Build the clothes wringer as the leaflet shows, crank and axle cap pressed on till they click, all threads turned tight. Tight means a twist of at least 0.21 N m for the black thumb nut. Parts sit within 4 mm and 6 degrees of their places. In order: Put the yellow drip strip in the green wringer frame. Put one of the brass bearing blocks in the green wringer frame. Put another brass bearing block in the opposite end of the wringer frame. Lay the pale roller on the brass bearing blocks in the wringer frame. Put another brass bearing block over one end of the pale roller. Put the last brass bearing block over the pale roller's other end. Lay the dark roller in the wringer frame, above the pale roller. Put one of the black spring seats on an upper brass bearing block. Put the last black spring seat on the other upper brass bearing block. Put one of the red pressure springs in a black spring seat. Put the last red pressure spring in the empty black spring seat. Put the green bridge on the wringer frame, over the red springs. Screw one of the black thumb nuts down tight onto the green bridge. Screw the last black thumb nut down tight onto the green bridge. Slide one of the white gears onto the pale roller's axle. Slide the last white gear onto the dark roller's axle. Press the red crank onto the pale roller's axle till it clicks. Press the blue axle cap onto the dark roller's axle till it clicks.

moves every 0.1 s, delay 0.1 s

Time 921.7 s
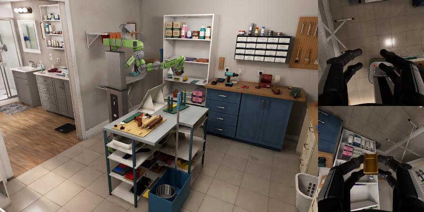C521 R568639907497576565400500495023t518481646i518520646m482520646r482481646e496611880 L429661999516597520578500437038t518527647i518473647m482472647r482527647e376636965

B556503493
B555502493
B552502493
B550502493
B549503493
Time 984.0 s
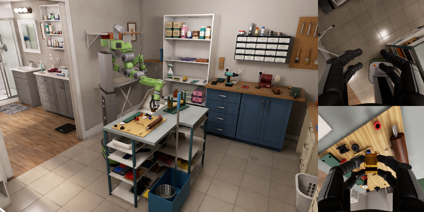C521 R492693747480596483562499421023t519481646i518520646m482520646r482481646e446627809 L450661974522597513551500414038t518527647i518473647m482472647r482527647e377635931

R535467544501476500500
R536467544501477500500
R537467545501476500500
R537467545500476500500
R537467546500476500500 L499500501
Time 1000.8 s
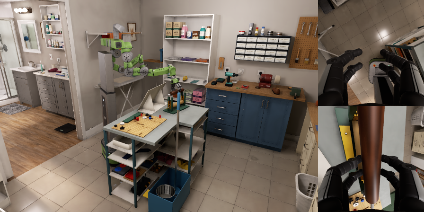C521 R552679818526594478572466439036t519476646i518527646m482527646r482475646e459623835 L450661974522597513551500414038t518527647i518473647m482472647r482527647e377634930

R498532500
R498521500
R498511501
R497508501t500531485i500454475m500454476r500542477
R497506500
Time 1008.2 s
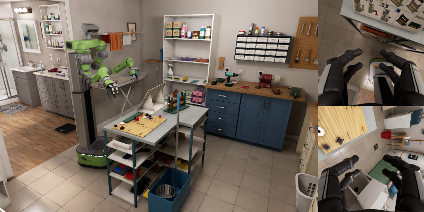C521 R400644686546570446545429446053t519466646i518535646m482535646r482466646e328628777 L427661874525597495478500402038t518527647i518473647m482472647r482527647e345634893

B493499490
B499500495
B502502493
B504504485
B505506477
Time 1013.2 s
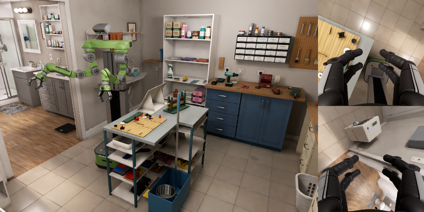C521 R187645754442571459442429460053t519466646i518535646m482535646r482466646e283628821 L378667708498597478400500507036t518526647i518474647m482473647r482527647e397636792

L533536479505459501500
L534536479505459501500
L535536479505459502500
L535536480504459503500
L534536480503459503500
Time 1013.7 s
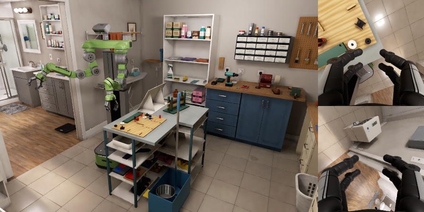C521 R187645754442571459442429460053t519466646i518535646m482535646r482466646e283628821 L397688697507599492425500434036t518526647i518474647m482473647r482526647e399642777

L534536480502459504500
L534536479502459505500
L534535480501460505500
L531532482500463504500
L524524487500472503500
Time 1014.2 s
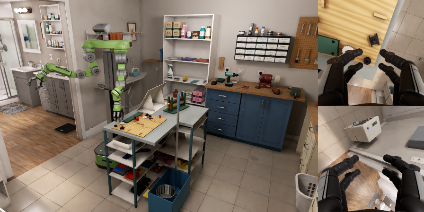C521 R187645754442571459442429459053t519466646i518535646m482535646r482466646e283628821 L413706686502600500487501401036t518526647i518474647m482473647r482526647e406644763

L515515492499482503500
L507507497499491502500
L502502500499497500500
hold
hold
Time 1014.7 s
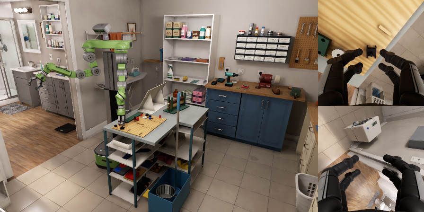C521 R187644754442570459442429460053t519466646i518535646m482535646r482466646e283628821 L417711684500600500504500400036t518526647i518474647m482473647r482526647e408644760

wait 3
L500499501
hold
hold
L500504500
L500509500
L499515501
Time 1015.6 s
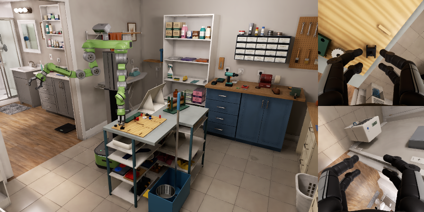C521 R187644754442571459442429460053t519466646i518535646m482535646r482466646e283628821 L417712684500600500504500400036t518526647i518474647m482473647r482526647e408645760

L499520501
L500520501
L501516500
L501511501
L500506501
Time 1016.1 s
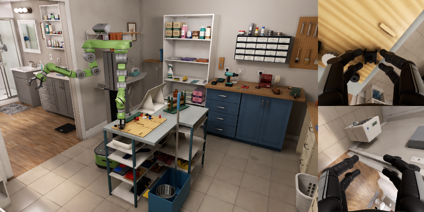C521 R187645754442571459442429460053t519466646i518535646m482535646r482466646e283628821 L417721683500600500504500400036t518526647i518474647m482473647r482526647e408646759

hold
hold
Lm500501500
Lt500497500i500503500m500504500r500497500
Lt500495500i500506500m500506500r500494500
Lt500495500
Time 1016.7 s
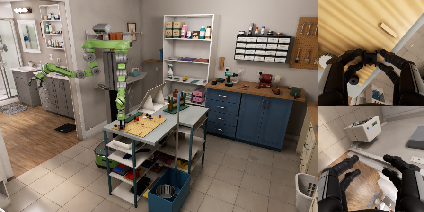C521 R187645754442571459442429460053t519466646i518535646m482535646r482466646e283628821 L417721683500600500504500400034t518525647i518475647m482474647r482525647e408646759

Lt500495500i500506500m500506500r500494500
Lt500495500i500506500m500506500r500494500
Lt500500499i500501500m500501500r500498500
Lt500495498i500509497m500509497r500492497
Lt500490496i500517494m500516494r500485494
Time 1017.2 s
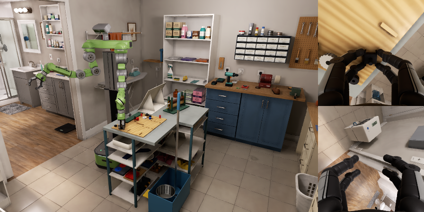C521 R187645755442571459442429460053t519466646i518535646m482535646r482466646e283628821 L417721684500600500504500400026t518520647i518478648m482478647r482520647e408646759

Lt500485494i500522491m500522491r500480491
L501500502t500486495m500521492
L501497502i500520492
L501491501r500481493
L501484500
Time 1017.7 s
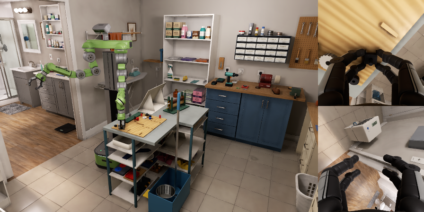C521 R187645754442571459442429460053t519466646i518535646m482535646r482466646e283628821 L417722684500600500504500400023t518519646i518480646m482479646r482519646e408646759

L500479501
L500477502
L500481501
L500488501
L500494501
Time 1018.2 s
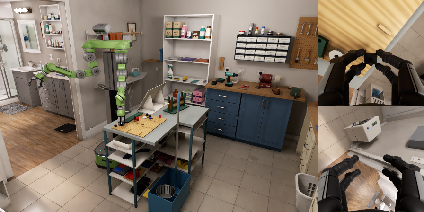C521 R187644754442571459442429460053t519466646i518535646m482535646r482466646e283628821 L417712684500600500504500400023t518519646i518480646m482479646r482519646e408645760

hold
hold
hold
B500500504
B499499515
B499497525
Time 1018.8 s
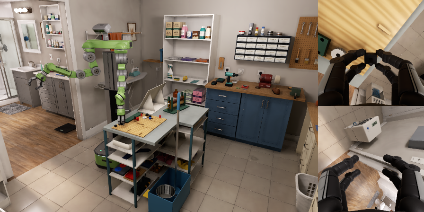C521 R187645754442571459442429459053t519466646i518535646m482535646r482466646e283628821 L417711684500600500504500400023t518519646i518480646m482479646r482519646e408644760

B499497525
hold
hold
hold
hold
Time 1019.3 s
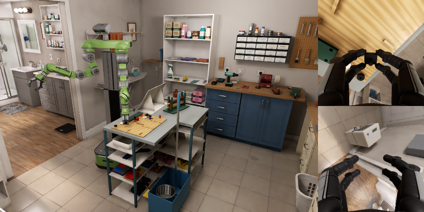C521 R192644745444571456445429456053t519466646i518535646m482535646r482466646e284628817 L426711688500600500510500400023t518519646i518480646m482479646r482519646e412644764

hold
hold
L510495511500494500500
L521491521500487500500
L534487534500479500500
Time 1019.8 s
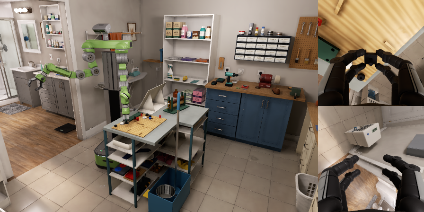C521 R192645745444571456445429456053t519466646i518535646m482535646r482466646e284628817 L429709691500600500518500402023t518519646i518480646m482479646r482519646e413646767

L543484542500474500500
L547482547500471500500
L547482548501471500500
L547482547501471500500
L548482547501470500500
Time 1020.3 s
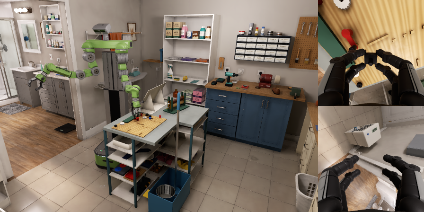C521 R192644745444570456445429456053t519466646i518535646m482535646r482466646e284628817 L450701712500600499558499419023t518519646i518480646m482479646r482519646e417649780

L548482547501470500500
L548482547501470500500
L548481547501470500500
L548481548501470500500
L548482548501470500500
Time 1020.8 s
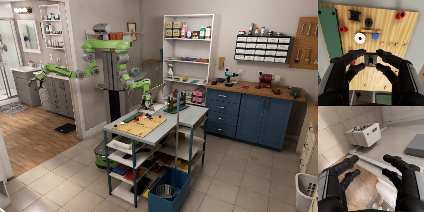C521 R192644745444571456445429456053t519466646i518535646m482535646r482466646e284628817 L476691738500600499594500465023t518519646i518480646m482479646r482519646e423647791

L548482547501471500500
L548481547501471500500
L548481547501470500500
L548481547501470500500
Re500501500 L548482547501471500500e529481508
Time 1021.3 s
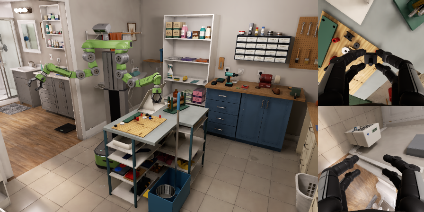C521 R192644745444571456445429456053t519466646i518535646m482535646r482466646e284628817 L498682760500600499599501512023t518519646i518480646m482479646r482519646e432643795

L547482548501471499500
L547481548501471499500
L547481547500470499500
L546481545500471499500
L537485538501477499500
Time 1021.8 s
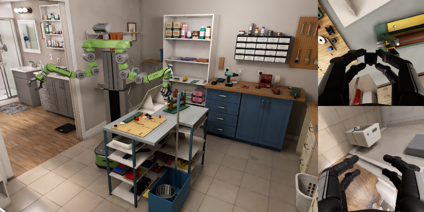C521 R192644745444571456445429456053t519466646i518535646m482535646r482466646e283628817 L525672787500600499576501565023t518519646i518480646m482479646r482519646e453632801

L527488528501483499500
L514493515500491499500
L504497505
L499503501
L498507500
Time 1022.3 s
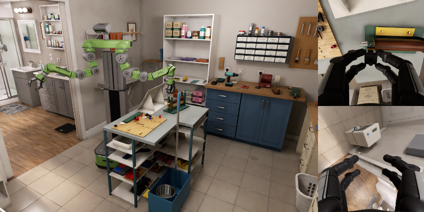C521 R192644745444570456445429456053t519466646i518535646m482535646r482466646e283628817 L533670794500600500565500576023t518519646i518480646m482479646r482519646e459629804

L499513500
L500517501
L500515501
L499510501
L499504501
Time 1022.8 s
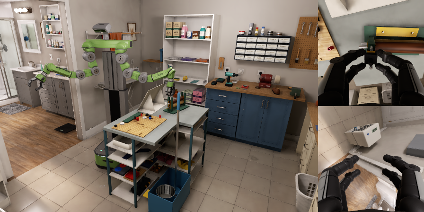C521 R192644745444570456445429456053t519466646i518535646m482535646r482466646e283628817 L533676794500600500565500576023t518519646i518480646m482479646r482519646e459633804

hold
L499499501
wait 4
L499499501
hold
hold
L500501502501499501500
L500503502
